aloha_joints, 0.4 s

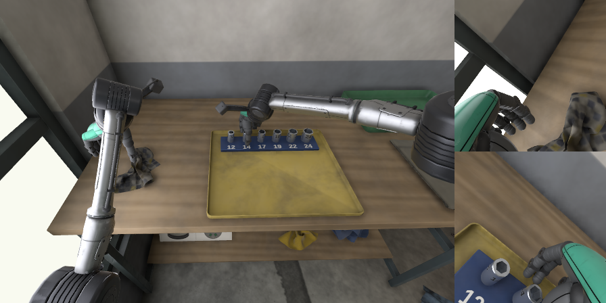R joints 92 21 -105 67 60 -48 58, 663 -71 37, 1 0 -100, 100 8 1, 50, tips 15 14 125, 24 79 125, 6 79 125, -10 40 65, -21 39 58. L joints 31 2 -8 109 -32 -115 48, 507 264 114, 0 1 -100, -50 -87 -1, 60, tips 15 -9 124, 21 -84 126, 4 -85 125, -12 -85 122, -28 -87 109. Torso joints 271. Base. Head -1 39. Camera 127 -1 489, 71 -1 -70, -1 -100 0
[0.546, 0.036, -0.140, 1.903, -0.558, -2.003, 0.839, 0.63, 0.015, -0.009, 0.124, 0.021, -0.084, 0.126, 0.004, -0.085, 0.125, -0.012, -0.085, 0.122, -0.028, -0.087, 0.109, 1.597, 0.373, -1.834, 1.177, 1.050, -0.845, 1.018, 0.52, 0.015, 0.014, 0.125, 0.024, 0.079, 0.125, 0.006, 0.079, 0.125, -0.010, 0.040, 0.065, -0.021, 0.039, 0.058, 0.271, 0.000, 0.000, 0.000, -0.011, 0.681]

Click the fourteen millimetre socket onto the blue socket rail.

[0.545, 0.036, -0.140, 1.904, -0.558, -2.003, 0.839, 0.63, 0.015, -0.009, 0.124, 0.021, -0.085, 0.125, 0.004, -0.084, 0.126, -0.012, -0.085, 0.121, -0.028, -0.087, 0.109, 1.617, 0.376, -1.851, 1.188, 1.065, -0.845, 1.023, 0.52, 0.015, 0.014, 0.125, 0.024, 0.078, 0.126, 0.006, 0.079, 0.125, -0.010, 0.040, 0.066, -0.021, 0.039, 0.060, 0.272, 0.000, 0.000, 0.000, -0.012, 0.678]
